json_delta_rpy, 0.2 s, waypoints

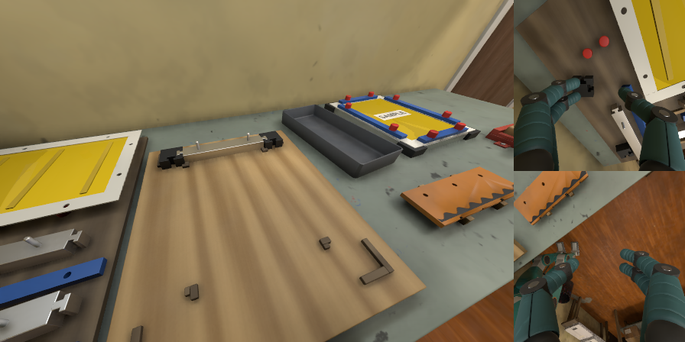R 333 -432 200, 0 0 -100, 1 -100 0, 59, tips 0 -39 146, 12 38 147, -12 38 147. L 215 640 84, 0 3 -100, -1 -100 -3, 55, tips 0 36 145, 12 -36 147, -12 -36 147. Base. Head 12 41. Camera 190 17 247, 74 15 -66, 20 -98 0

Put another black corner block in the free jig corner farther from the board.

{"right": {"position": {"x": 0.1, "y": 1.0, "z": 0.1}, "rotation": {"roll": 0.1, "pitch": 0.1, "yaw": 0.0}, "thumb": {"thumb_x": 0.0, "thumb_y": -1.2, "thumb_z": 0.0}, "index": {"index_x": 0.0, "index_y": 0.7, "index_z": -0.1}, "middle": {"middle_x": 0.0, "middle_y": 0.7, "middle_z": -0.1}}, "left": {"position": {"x": -16.0, "y": 30.8, "z": -15.8}, "rotation": {"roll": 0.0, "pitch": 0.0, "yaw": 3.0}, "thumb": {"thumb_x": 0.0, "thumb_y": 0.3, "thumb_z": 0.0}}, "base": {"forward": -0.4, "left": 0.4, "turn_left": 0.0}, "head": {"pan": 0.1, "tilt": -1.0}}
